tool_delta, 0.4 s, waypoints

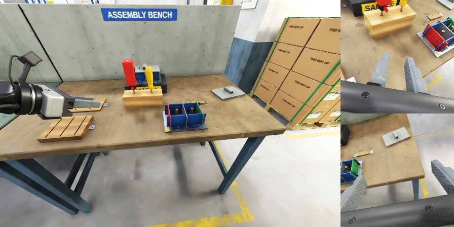R 414 78 230, -10 54 84, 99 0 12, 110. L -242 212 321, 46 54 71, 84 0 -54, 27. Base. Camera 373, 0 62 78, 100 0 0

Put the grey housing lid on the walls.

R501500502500500500500 L500500502500500500500 B571500498
